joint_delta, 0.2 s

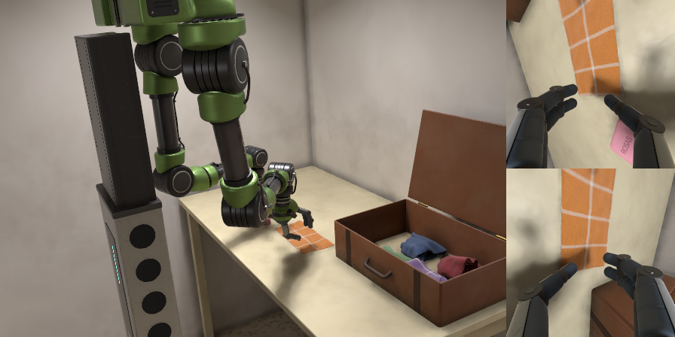R joints -46 7 84 3 -94 37, 448 105 73, 57 11 -81, 80 13 59, 38, tips 0 -28 146, 12 26 147, -12 27 147. L joints 17 -9 102 -3 -96 -38, 460 291 73, 55 -21 -81, -75 30 -59, 39, tips 0 29 146, 12 -27 147, -12 -27 147. Torso joints 731. Base. Camera -308 -1254 815, 38 87 -31, 90 -43 -9

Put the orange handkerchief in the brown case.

R499537469536480619519t500491500i500510500m500509500 L517522500463464392544t500525500i500475500m500475500
